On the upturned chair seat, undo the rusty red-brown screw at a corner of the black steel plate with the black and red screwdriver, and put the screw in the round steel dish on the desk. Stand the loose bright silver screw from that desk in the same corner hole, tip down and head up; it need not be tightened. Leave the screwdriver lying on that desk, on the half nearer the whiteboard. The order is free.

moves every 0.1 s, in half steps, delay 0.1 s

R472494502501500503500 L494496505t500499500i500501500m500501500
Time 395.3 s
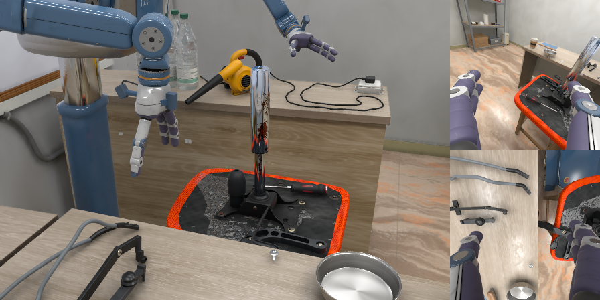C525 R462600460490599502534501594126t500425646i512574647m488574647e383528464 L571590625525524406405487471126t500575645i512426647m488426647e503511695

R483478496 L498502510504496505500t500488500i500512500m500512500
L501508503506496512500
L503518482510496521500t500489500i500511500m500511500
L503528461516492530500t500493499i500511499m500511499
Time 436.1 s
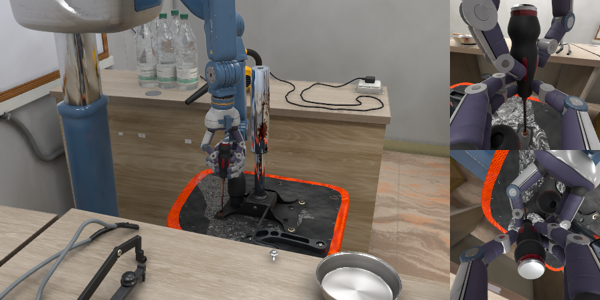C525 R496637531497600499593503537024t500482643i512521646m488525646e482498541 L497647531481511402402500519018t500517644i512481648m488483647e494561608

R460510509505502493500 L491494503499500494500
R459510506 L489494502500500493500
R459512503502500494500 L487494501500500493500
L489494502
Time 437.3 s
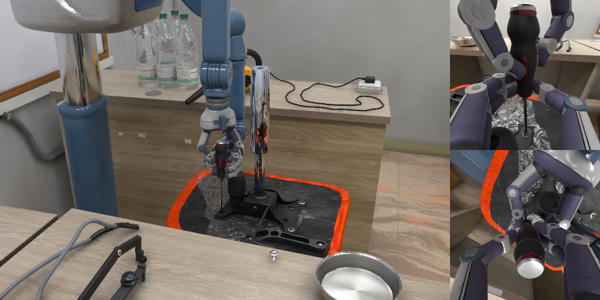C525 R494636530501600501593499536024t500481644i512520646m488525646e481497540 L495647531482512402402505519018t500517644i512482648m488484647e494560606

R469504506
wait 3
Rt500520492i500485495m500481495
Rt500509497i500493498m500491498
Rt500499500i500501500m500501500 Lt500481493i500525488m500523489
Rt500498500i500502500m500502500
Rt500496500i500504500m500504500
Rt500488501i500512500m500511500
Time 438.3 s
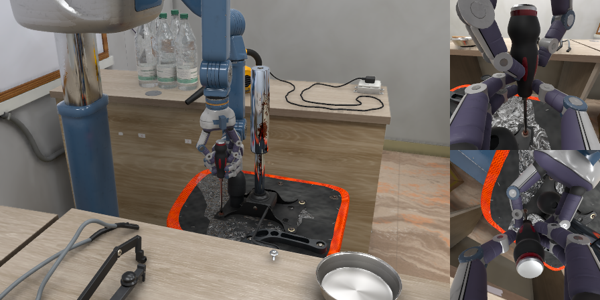C525 R494636530501600501593499536028t500479644i512522646m488527646e481497540 L495647531482512402402505519018t500517644i512482648m488484647e494560607

Rt500485501i500515500
Ri500510500m500504500 L496496502
Rt500495500i500504500
hold
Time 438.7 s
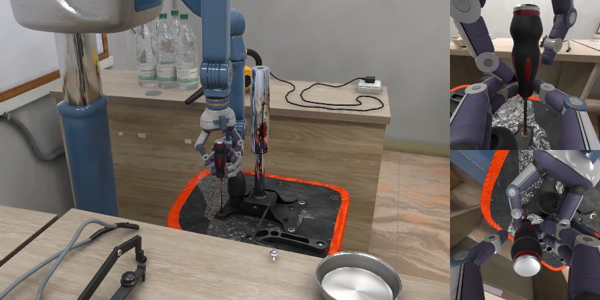C525 R494636530501600501593499536053t500464645i512535646m488534646e481497540 L495647531482512402402505519018t500519645i512483647m488485647e494560607

Ri500499500
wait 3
R471508504
R472502502
R474488499502500497500
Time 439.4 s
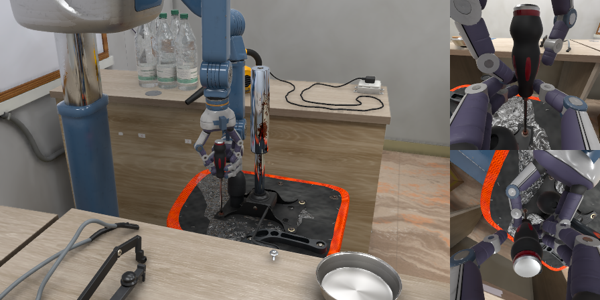C525 R494637530501600502593499536053t500464645i512534646m488534646e481497539 L495647531482512402402505519018t500519645i512483647m488485647e494560607

R478470492505500496500
R480460486508500496500
R482454480511502495500
R483452476512502494500
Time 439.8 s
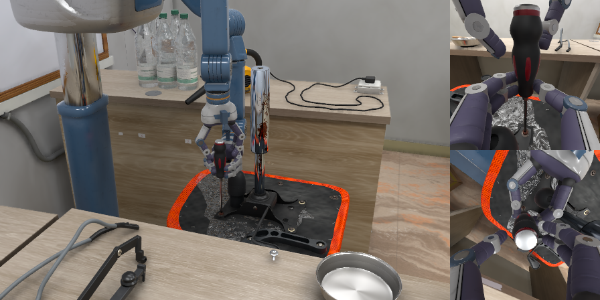C525 R496628526503600507593495535053t500464645i512534646m488534646e478489532 L495647531482512402402505519018t500519645i512483647m488485647e494560607

R482456473515510496500
R478466475518518498500t500497500i500503500m500503500
R469476481523528499500i500504500m500504500 Lt500479491m500521490
R463484487526536501500
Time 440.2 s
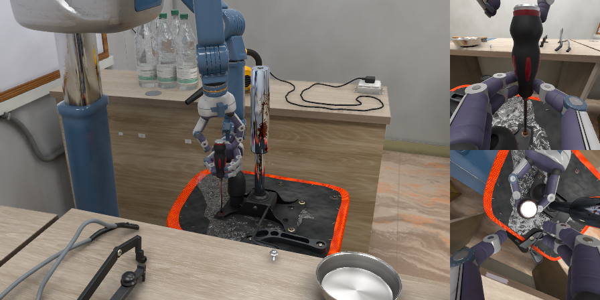C525 R494620519506598519597489523056t500463645i512536646m488536646e471483514 L495647531482512402402505519018t500519645i512483647m488485647e494560607

R459490489528546502500
R459494489528548505500
R461496490528550505500
R461498490529548503500
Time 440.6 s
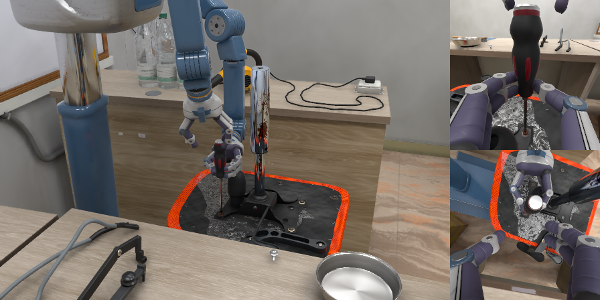C525 R487618516513593535599491487059t500462645i512538646m488538646e457484492 L495647531482512402402505519018t500519645i512483647m488485647e494560607

R465502495531548497500
R468508500532546493500
R471514507534546487500
R475520512531544483500
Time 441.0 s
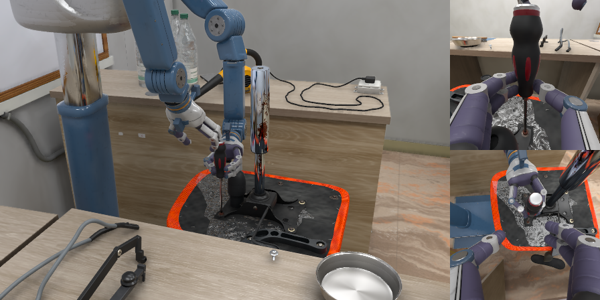C525 R481619517531581550589495454059t500462645i512538646m488538646e440494474 L495647531482512402402505519018t500519645i512483647m488485647e494560607

R479522512531544480500
R481522514530542477500
R483524515530542474500
R487526515529542472500
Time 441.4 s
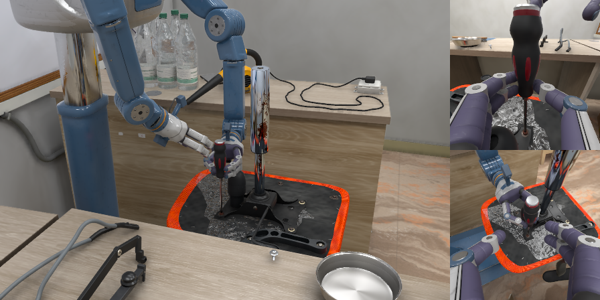C525 R479624520558562552569495428059t500462645i512538646m488538646e434509469 L495647531482512402402505519018t500519645i512483647m488485647e494560607

R494526515527540468500
R500526517527538465500
R504524519524534465500
R504520519520530468500
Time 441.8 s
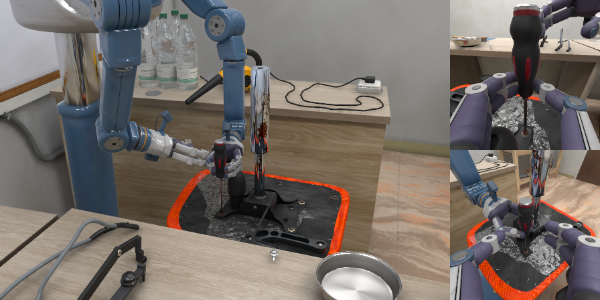C525 R479629522583537542547497412059t500462645i512538646m488538646e449532478 L495647531482512402402505519018t500519645i512483647m488485647e494560607

R503514517514524473500
R503510514510516482500
R502504508507508490500
hold
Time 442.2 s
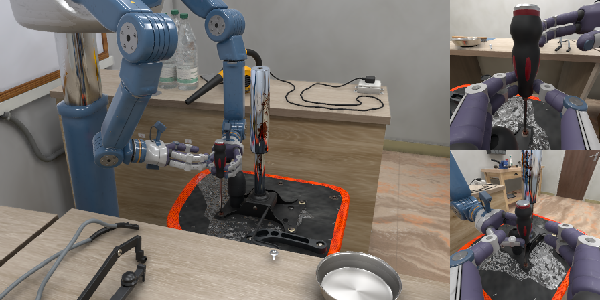C525 R481631524591523534535499406059t500462645i512538646m488538646e455546489 L495647531482512402402505519018t500519645i512483647m488485647e494560607

hold
Rt500499501
Rt500504503i500498502m500498502
Rt500526505i500492505m500492505
Rt500549500i500482508m500482508
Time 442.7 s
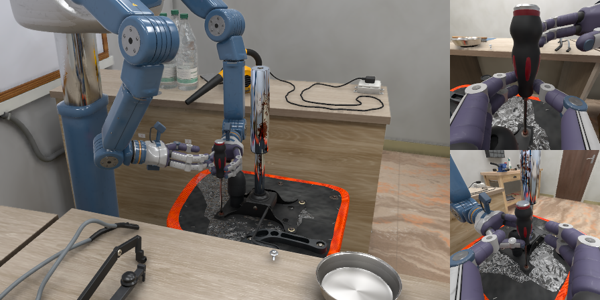C525 R481631524592522533534499406057t500463647i512537647m488537647e455546489 L495647531482512402402505519018t500519645i512483647m488485647e494560607

Rt500564488i500475507m500475507
Rt500554482i500480504m500480504
hold
Rt500518488i500492500m500492500
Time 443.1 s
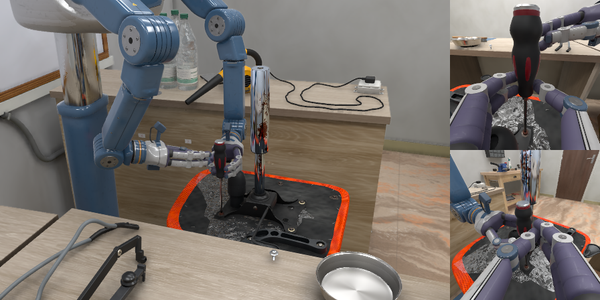C525 R481631524592522533534499406000t500520644i512522657m488522657e455546489 L495647531482512402402505519018t500519645i512483647m488485647e494560607

Rt500514491i500492499m500493499
Rt500512492i500492499
Rt500505496i500476495m500475495
Rt500504495i500433456m500432455
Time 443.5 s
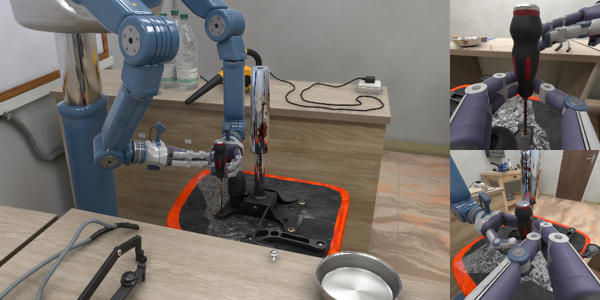C525 R481631524592522533534499406000t500520644i512522657m488522657e455546489 L495647531482512402402505519018t500519645i512483647m488485647e494560607

Rt500497493i500433396m500433394
Rt500494490i500476372m500477370
Rt500496489i500516388m500515388
Rt500499493i500534424m500533424
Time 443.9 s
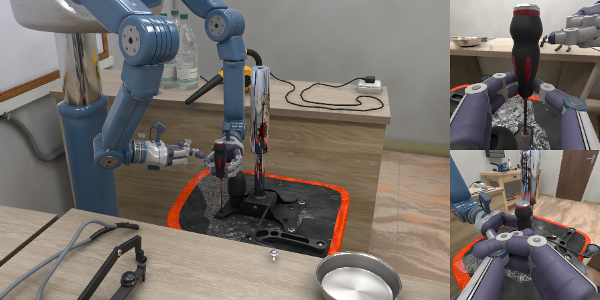C525 R481631524592522533534499406000t500503641i512463570m488463570e455546489 L495647531482512402402505519018t500519645i512483647m488485647e494560607

Rt500501495i500532453m500531453
Rt500500496i500530456m500530455
Rt500498497i500526457m500525456
Rt500492502i500517465m500516465
Rt500474510i500498495m500498496
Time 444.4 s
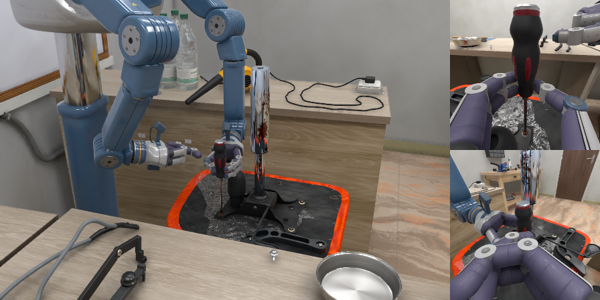C525 R481631524592522533534499406000t500503635i512466566m488465567e455546489 L495647531482512402402505519018t500519645i512483647m488485647e494560607

Rt500444513i500504546m500505547
Rt500435507i500550583m500551583
Rt500442498i500615574m500616573
Rt500455492i500618569m500619568
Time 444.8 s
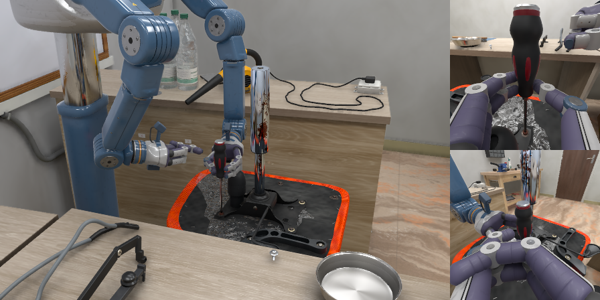C525 R481631524592522533534499406000t500466651i512454582m488454583e455546489 L495647531482512402402505519018t500519645i512483647m488485647e494560607

hold
Rt500465488i500620567 Li500523488m500520491
Rt500467488m500622566
Ri500621568m500622566
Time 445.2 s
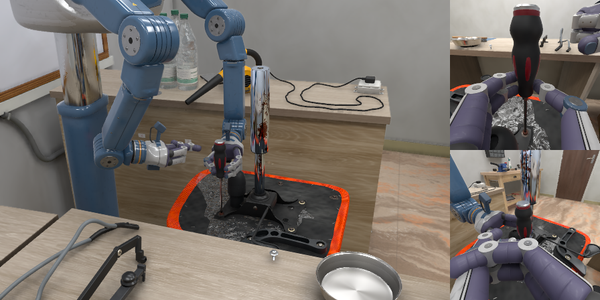C525 R481631524592522533534499406000t500454651i512451581m488450582e455546489 L495647531482512402402505519018t500519645i512483647m488485647e494560607

Rt500470489
Rt500471489i500622569m500623567
Rt500471489i500622569
Rt500471489i500622569m500623567
Rt500471489i500622569
Ri500621569
Rt500472489
Rt500472490m500623568
Rt500472490
Rm500623568
hold
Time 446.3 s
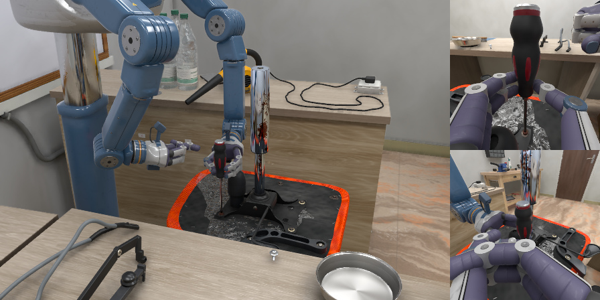C525 R481631524592522533534499406000t500454647i512449581m488448582e455546489 L495647531482512402402505519018t500519645i512483646m488485647e494560607

hold
Rt500473490i500621569m500622568
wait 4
Ri500620569
Rt500473491
hold
Ri500611573m500612571
Rt500485491i500581572m500582571
Rt500486491
Rm500581571
hold
Rt500478495
hold
hold
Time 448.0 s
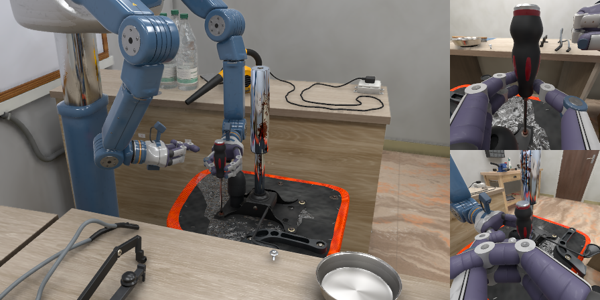C525 R481631524592522533534499406000t500460642i512449581m488448582e455546489 L495647531482512402402505519018t500519645i512483646m488485647e494560607

Rt500480496i500580572
hold
Rt500475497
Rt500473497
Rt500482495
hold
Rt500485493
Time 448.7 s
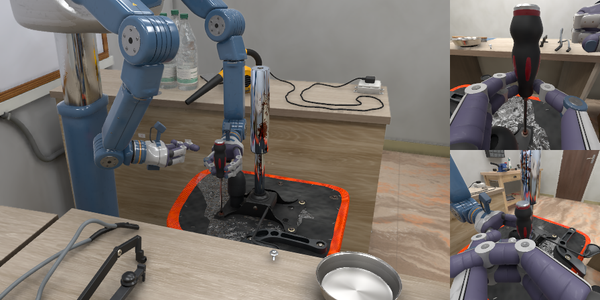C525 R481631524592522533534499406000t500458644i512448582m488448583e455546489 L495647531482512402402505519018t500519645i512483646m488485647e494560607

hold
hold
Rt500477496
Rt500472497m500581570
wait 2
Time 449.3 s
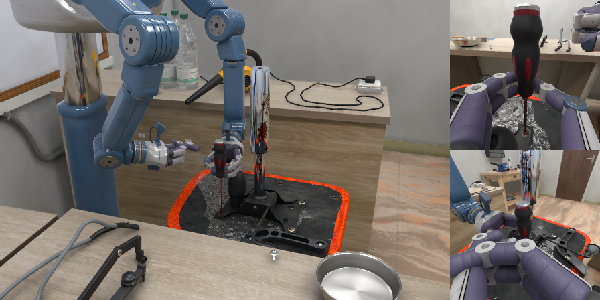C525 R481631524592522533534499406000t500455646i512448582m488448583e455546489 L495647531482512402402505519018t500519645i512483646m488485647e494560607

Rt500478494
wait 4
Ri500580571
hold
hold
hold
Rt500478494i500576571m500576570
Rt500487497i500579572m500575571
Rt500505502i500569575m500566573
Rt500537500i500559572m500564572
Rt500563488i500558568m500553565
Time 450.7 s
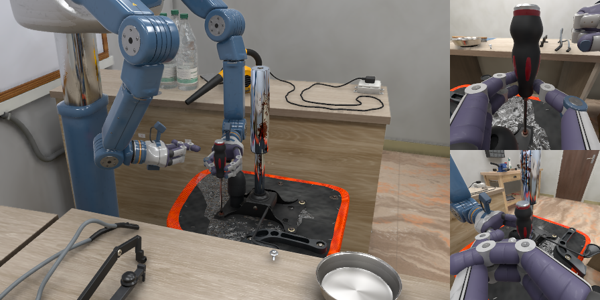C525 R481631524592522533534499406000t500464647i512448589m488448589e455546489 L495647531482512402402505519018t500519645i512483646m488485647e494560607

Rt500573475i500549563m500551563
Rt500554474i500542535m500541534
Rt500532479i500527515m500528516 Lt500478490i500523489
Rt500525481i500509505m500509505
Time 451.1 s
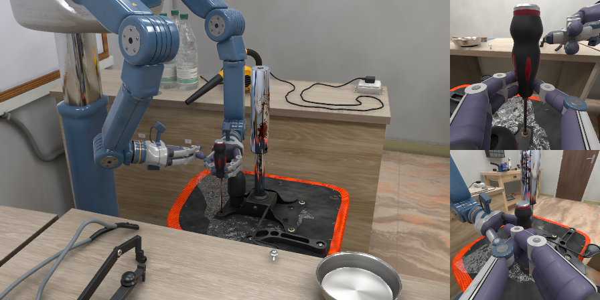C525 R481631524592522533534499406000t500511646i512480644m488480645e455546489 L495647531482512402402505519018t500519645i512483646m488485647e494560607

Rt500515485i500473470m500472469
Rt500506486i500474411m500474409
Rt500500485i500510389m500511388
Rt500499486i500530401m500531400
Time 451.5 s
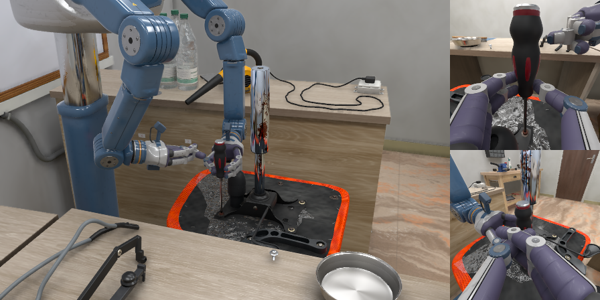C525 R481631524592522533534499406000t500506642i512459613m488459612e455546489 L495647531482512402402505519018t500519645i512483646m488485647e494560607

Rt500499490
Rt500501493m500533457
Rt500499496i500530461
Rt500497499i500524464m500526463
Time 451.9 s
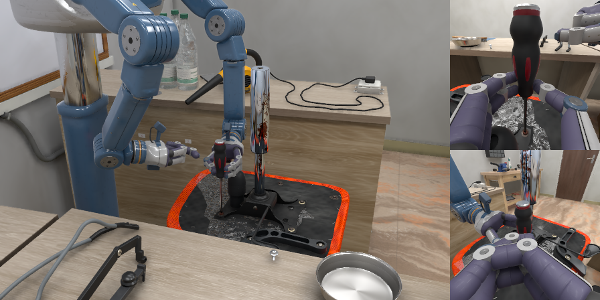C525 R481631524592522533534499406000t500504628i512465565m488465564e455546489 L495647531482512402402505519018t500519645i512483646m488485647e494560607

Rt500499501i500513466m500520467
Rt500510503i500498489m500501487
Rt500525500i500487533m500486529
Rt500532494i500525581m500518580
Rt500531488i500547580m500551584
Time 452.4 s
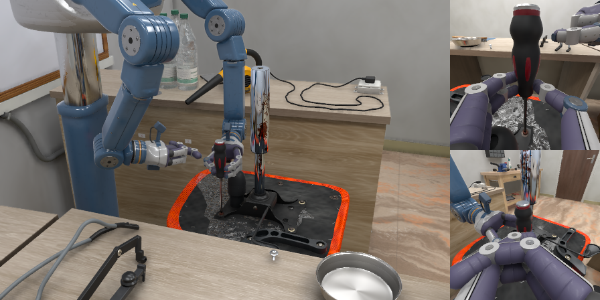C525 R481631524592522533534499406000t500505639i512450585m488450584e455546489 L495647531482512402402505519018t500519645i512483646m488485647e494560607

Rt500532483i500559570m500554570
Rm500558562
Ri500563563
Rt500530483i500550559m500558559
Rt500521489i500563562m500568561
Rt500499500i500583563m500588562
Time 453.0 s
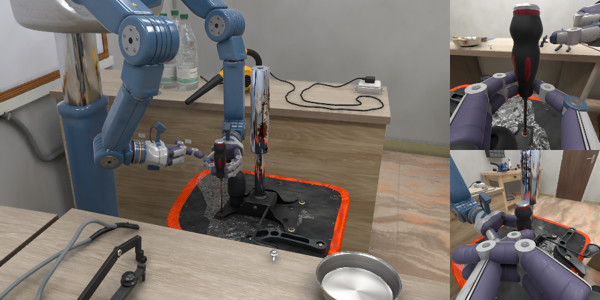C525 R481631524592522533534499406000t500504642i512445595m488444595e455546489 L495647531482512402402505519018t500519645i512483646m488485647e494560607

Rt500466506i500622556m500620556
Rt500431500i500652539m500646544
Rt500406481i500649533m500649541
Rt500410479i500619490m500640505
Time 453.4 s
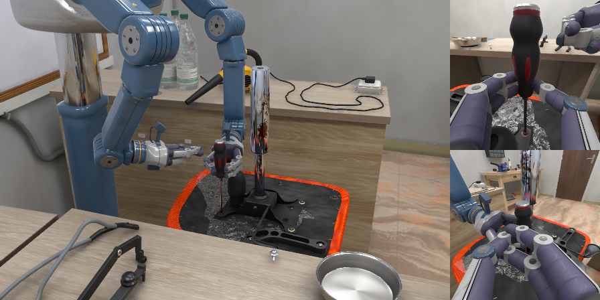C525 R481631524592522533534499406001t500490643i512555654m488462628e455546489 L495647531482512402402505519018t500519645i512483646m488485647e494560607

Rt500412480i500546476m500634506
Rt500407477m500632508
Rt500410479i500508494m500633507
Rt500406476m500634506
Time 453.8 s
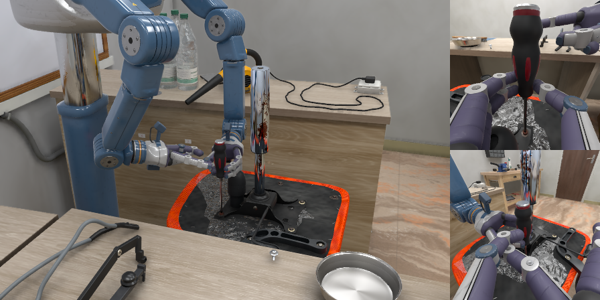C525 R481631524592522533534499406024t500489645i512600631m488461630e455546489 L495647531482512402402505519018t500519645i512483646m488485647e494560607

Rt500411478m500633506
Rt500408476i500500499m500634506
Ri500501499m500633506
Rt500412479i500501499m500634506
Rt500408475m500633506
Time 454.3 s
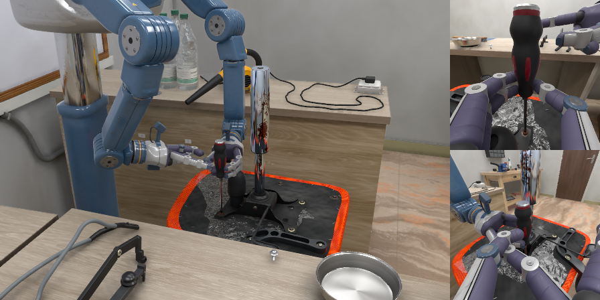C525 R481631524592522533534499406025t500489646i512602629m488461630e455546489 L495647531482512402402505519018t500519645i512483646m488485647e494560607

Rt500408476m500634506
Rm500633506
Rt500412479m500634506
Rt500409475m500633506
Rt500413479m500634506
Rt500409476m500633507
Rt500410477m500634506
Rt500414479m500633507
Rt500412478m500634506
Rt500413479m500633507
Rt500412480m500634506
Rm500633507
Rm500634506
Rm500633507
Rt500414480m500634506
Rt500410477m500633507
Rt500414481m500634506
Rt500410477m500633507
Rt500414479m500634506
Rt500411477m500633507
Rt500414479m500634506
Rt500411478m500633507
Rt500414480m500635506
Rt500410477m500633507
Rt500411478m500634506
Rt500417482i500498501m500622514
Rt500438495i500481514m500611519
Rt500471504i500449526m500581527
Rt500505502i500423525m500557528
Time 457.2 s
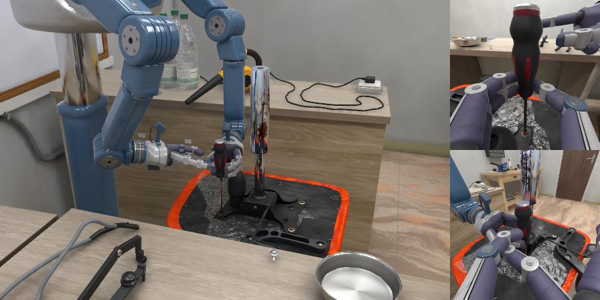C525 R481631524592522533534499406022t500488647i512593636m488461629e455546489 L495647531482512402402505519018t500519645i512483646m488485647e494560607

Rt500538489i500427514m500541524
Rt500549478i500453503m500538520
Rm500522508
Rt500527483i500490499m500511503
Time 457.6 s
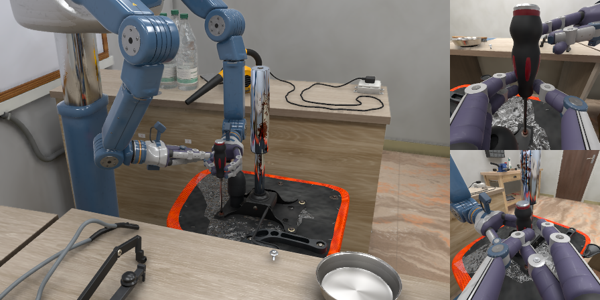C525 R481631524592522533534499406000t500515643i512520657m488500654e455546489 L495647531482512402402505519018t500519645i512483646m488485647e494560607

Rt500520485m500506501
Rt500512491i500493499
Rt500491504i500512500m500527503
Rt500456513i500546493m500560497
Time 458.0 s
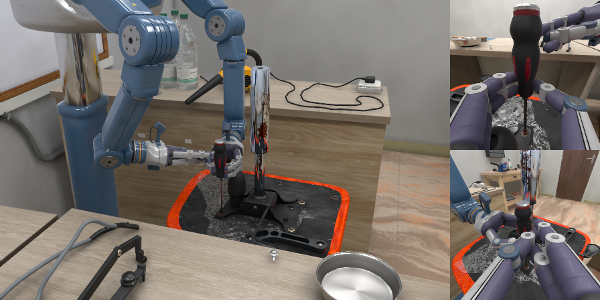C525 R481631524592522533534499406000t500518643i512522657m488505655e455546489 L495647531482512402402505519018t500519645i512483646m488485647e494560607

Rt500421508i500571479m500589481
Rt500394493i500565473m500600473
Rt500413473m500558471
Rt500449473m500525482
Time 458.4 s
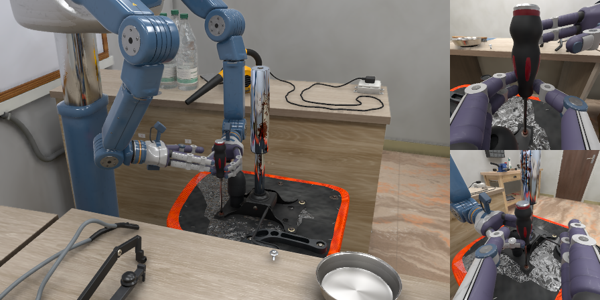C525 R481631524592522533534499406116t500448654i512584643m488579646e455546489 L495647531482512402402505519018t500519645i512483646m488485647e494560607

Ri500510492
Rt500494494i500509492m500503497
Rt500498497i500509492m500501499
Rt500499497m500499500
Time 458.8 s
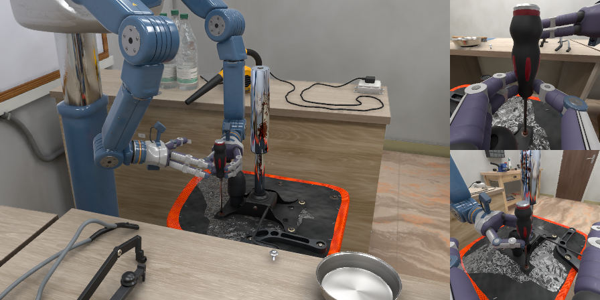C525 R481631524592522533534499406126t500398628i512600632m488603629e455546489 L495647531482512402402505519018t500519645i512483646m488485647e494560607

Rt500499498i500505495
hold
Rt500501501m500499501
Rt500507507i500495504m500492506
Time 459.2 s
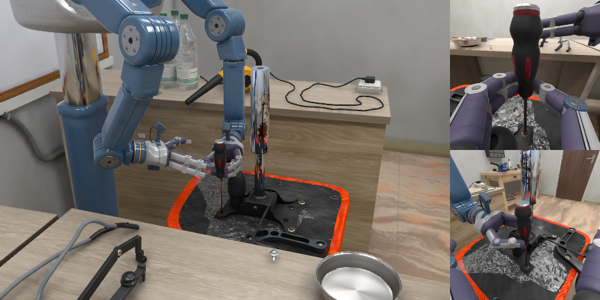C525 R481631524592522533534499406126t500398626i512603629m488602629e455546489 L495647531482512402402505519018t500519645i512483646m488485647e494560607

Rt500515513i500485511m500483512
Rt500521516i500476515m500478515
Rt500520513i500480511m500479512
Rt500514508i500489504
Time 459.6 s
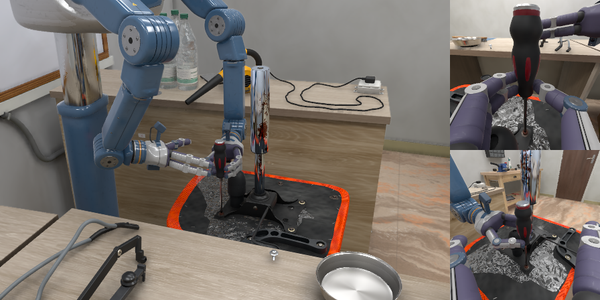C525 R481631524592522533534499406126t500414640i512582645m488585641e455546489 L495647531482512402402505519018t500519645i512483646m488485647e494560607

Ri500498500
Ri500500498
hold
Rt500512500i500488499m500487500
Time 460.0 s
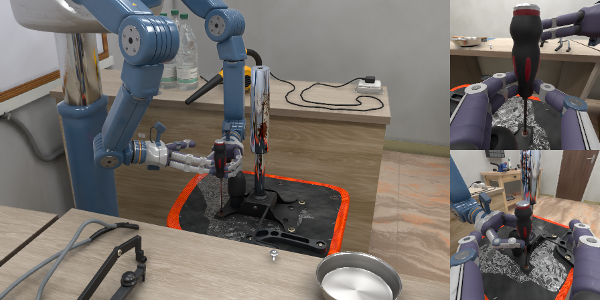C525 R481631524592522533534499406126t500425645i512574647m488575646e455546489 L495647531482512402402505519018t500519645i512483646m488485647e494560607

Rt500512500i500488500
Rt500511500i500489500m500488500
Rt500507500i500489500m500488500
Rt500506500i500489500m500488500
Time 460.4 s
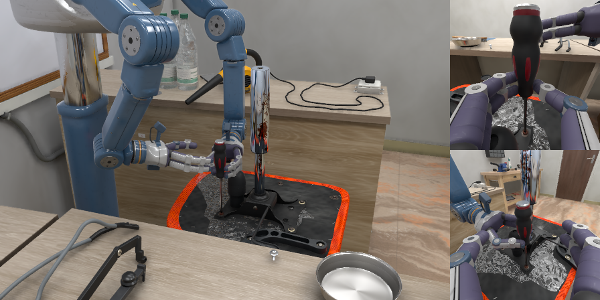C525 R481631524592522533534499406108t500437646i512562647m488562646e455546489 L495647531482512402402505519018t500519645i512483646m488485647e494560607

Rt500506500i500489500m500488500
Rt500506500i500489500m500488500
Rt500507500i500489500m500488500
Rt500508500i500489500m500488500
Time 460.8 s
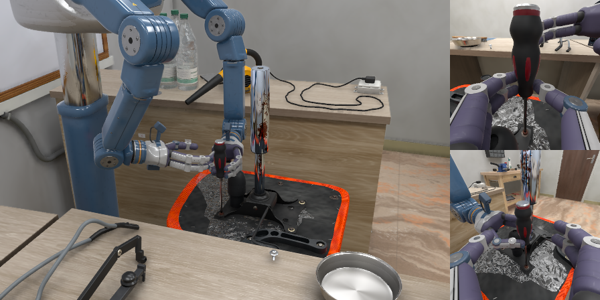C525 R481631524592522533534499406084t500445646i512547647m488545647e455546489 L495647531482512402402505519018t500519645i512483646m488485647e494560607

Rt500509500i500489500m500489500
Rt500509500i500495500m500495500
Rt500509500i500495500m500496500
Rt500509500i500496500
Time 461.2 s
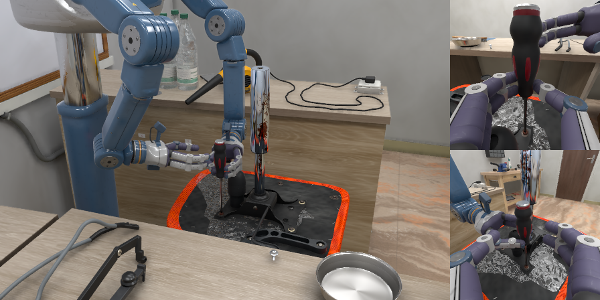C525 R481631524592522533534499406063t500455646i512537647m488535647e455546489 L495647531482512402402505519018t500519645i512483646m488485647e494560607

Rt500502500i500499500m500499500
Rt500506499i500493499m500494499
Ri500498500m500499500
Rt500505500i500499500
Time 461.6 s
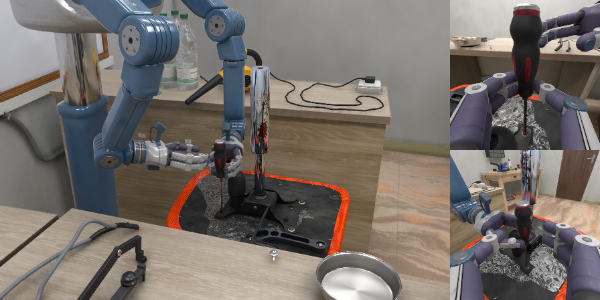C525 R481631524592522533534499406052t500462646i512532647m488531646e455546489 L495647531482512402402505519018t500519645i512483646m488485647e494560607

hold
Rt500501500
R499500502m500501500
hold
hold
